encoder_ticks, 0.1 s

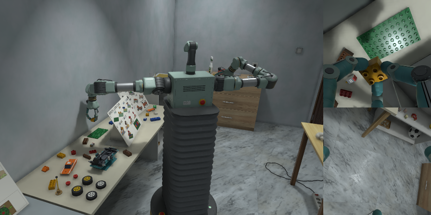R joints 88 102 -62 134 -99 85 -128, 348 -381 393, 51 30 -81, 70 -69 18, 142, tips 0 -82 147, 71 41 147, -71 41 147. L joints 43 91 -61 79 -112 87 -67, 316 675 149, -2 2 -100, 87 -49 -3, 24, tips 0 14 144, 20 -11 146, -20 -11 146. Torso joints 429. Base. Camera -1402 488 901, 91 -19 -37, -20 -98 2
3050,3205,1342,3575,919,3019,597,142,0,-82,147,71,41,147,-71,41,147,2537,3085,1352,2946,769,3037,1285,24,0,14,144,20,-11,146,-20,-11,146,429,0,0,2048

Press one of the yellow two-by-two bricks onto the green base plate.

3052,3208,1343,3579,921,3019,598,142,0,-82,147,71,41,147,-71,41,147,2535,3088,1350,2948,774,3032,1285,10,0,-6,133,-22,6,114,21,6,114,429,10,-3,2049
